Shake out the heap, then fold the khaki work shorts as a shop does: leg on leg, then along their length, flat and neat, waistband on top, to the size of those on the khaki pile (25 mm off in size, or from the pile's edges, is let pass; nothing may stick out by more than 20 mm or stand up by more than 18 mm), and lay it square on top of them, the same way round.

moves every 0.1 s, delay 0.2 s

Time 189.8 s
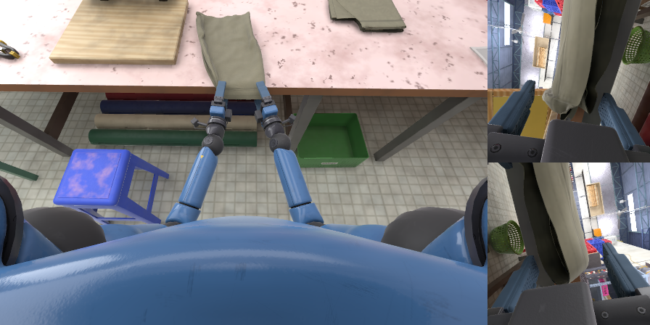C566 R511649391472495596501400495086e547650257 L477649392513495599500600505086e445650258 E500566

R500492494 L500492493
R500492489 L500492490
R499491488 L500491489
R499490490 L500490490
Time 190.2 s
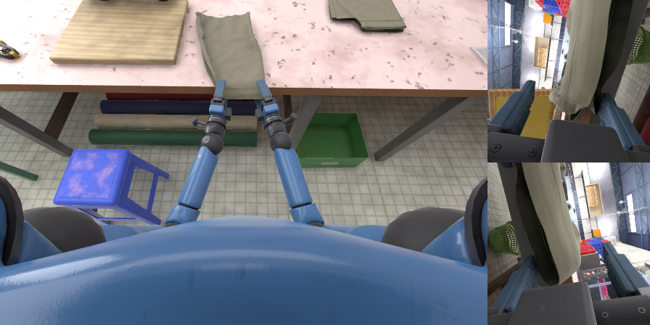C566 R511645389472495596501400495086e547651255 L477645390513495599500600505086e444651256 E500566

R500489493 L500490493
R500489495 L499489495
R500489498 L500488497
R500489500 L500489500
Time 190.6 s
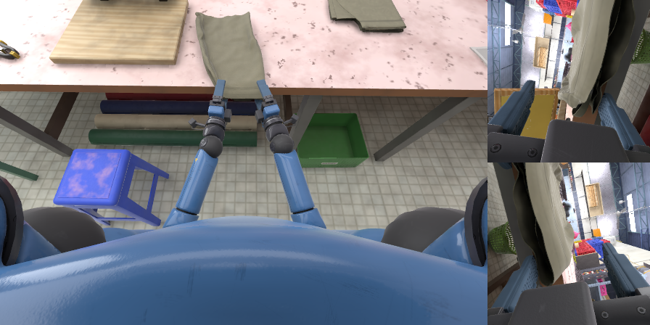C566 R511641385472495596501400495086e548651252 L477641387513495599500600505086e443651253 E500566

R500492506 L500491506
R500494512 L500494512
R500497512 L500497513
R500499510 L499499510
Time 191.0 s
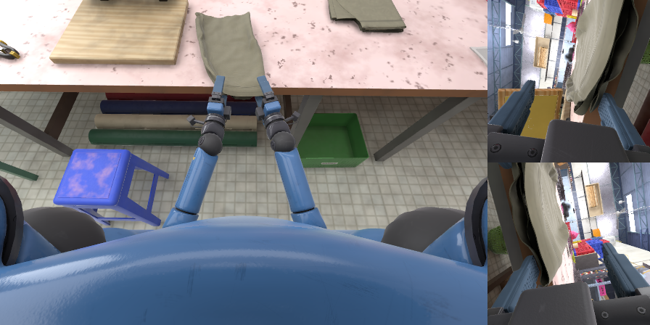C566 R511637387472495596501400495086e547651255 L477637388513495599500600505086e444651256 E500566

R500499507 L500498507
R500499505 L500499505
hold
hold
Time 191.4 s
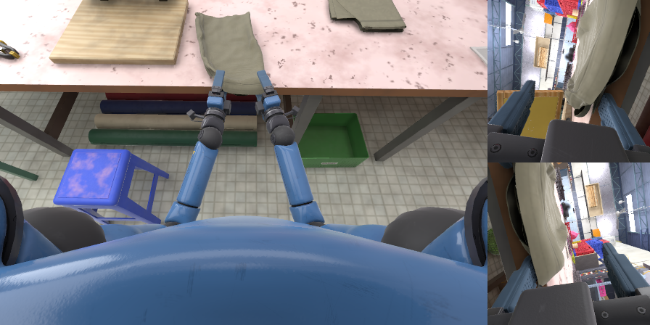C566 R511636391472495596501400495086e547650258 L477636392513495599500600505086e445650259 E500566

hold
hold
R500500497 L500499497
R501500493 L500499493
R501499491 L500499491
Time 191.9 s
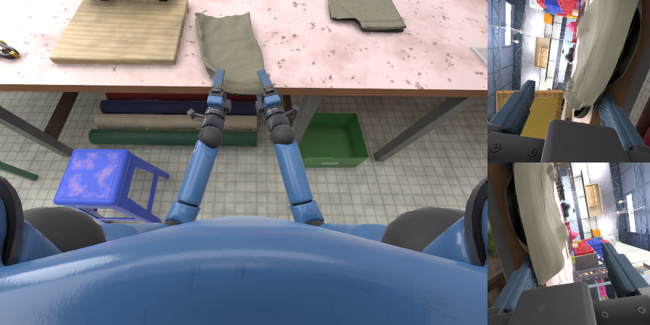C566 R511636391472495596502400495086e547650258 L477636392513495599500600505086e445650259 E500566

R500498491 L500499491
R500499492 L499500491
R501500493 L499500492
R501499496 L500499495
